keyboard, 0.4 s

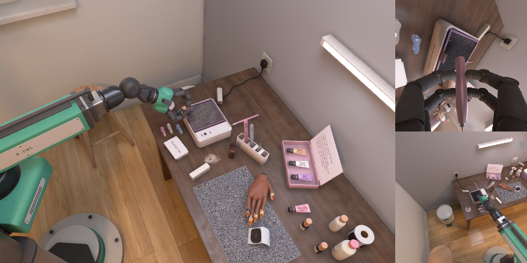R -41 870 732, 76 63 18, 37 -64 67, 13, tips 18 -15 131, 18 14 130, -18 16 131, -18 -16 131. Camera 1690, 0 82 58, 100 0 0

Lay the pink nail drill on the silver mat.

> d26 r3 s37 i13 e10 j2 middle 0 -1 -1 ring 0 1 0
